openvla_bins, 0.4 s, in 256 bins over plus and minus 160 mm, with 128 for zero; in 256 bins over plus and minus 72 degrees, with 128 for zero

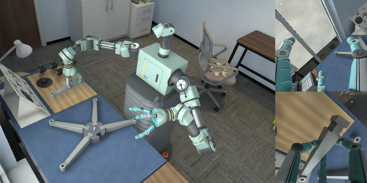R -463 -65 1575, -5 70 72, 72 52 -45, 51, tips 0 -16 146, 32 28 147, -32 28 147. L -8 141 1059, -96 14 -22, -26 -64 73, 142, tips 0 82 147, 71 -41 147, -71 -41 147. Base. Camera 1172, 12 -74 -66

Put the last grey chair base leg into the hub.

128 128 128 128 128 128 65 128 128 128 128 128 128 128 128 128 128 128 128 128 128 128 255 128 128 128 128 128 128 128 128 128 128 128 147
